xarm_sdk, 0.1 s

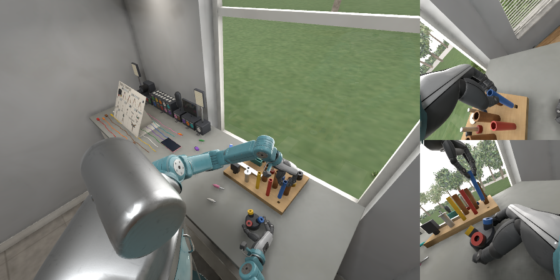R 391 256 22, -33 87 -36, 94 35 0, 83, tips 15 -2 124, 23 96 127, 6 95 125. L 509 365 172, 0 -1 -100, -100 -9 0, 10, tips 16 -35 124, 23 -60 126, 7 -59 125. Base. Camera 286 -167 863, -11 75 -65, 99 9 -6
right.set_servo_cartesian([390.6, 255.6, 21.6, 179.5, -68.9, 111.2])
right.set_gripper_position(731)
right.move_thumb(15.3, -2.0, 124.2)
right.move_index(23.3, 95.7, 127.2)
right.move_middle(6.2, 95.5, 125.2)
left.set_servo_cartesian([509.1, 364.8, 172.2, 179.9, -0.4, -85.1])
left.set_gripper_position(84)
left.move_thumb(16.1, -35.0, 124.2)
left.move_index(23.5, -59.8, 125.6)
left.move_middle(6.8, -59.3, 125.3)
base.move(0.0, 0.0, 0.0)

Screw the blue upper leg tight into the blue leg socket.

right.set_servo_cartesian([386.9, 264.0, 18.0, 178.8, -68.5, 111.6])
right.set_gripper_position(616)
right.move_thumb(15.3, 9.3, 124.2)
right.move_index(23.5, 104.2, 125.3)
right.move_middle(6.2, 85.2, 125.2)
left.set_servo_cartesian([508.8, 364.7, 171.8, 179.9, -0.4, -85.1])
left.set_gripper_position(0)
left.move_thumb(17.1, -49.0, 119.4)
left.move_index(22.0, -52.0, 123.2)
left.move_middle(6.2, -52.5, 122.1)
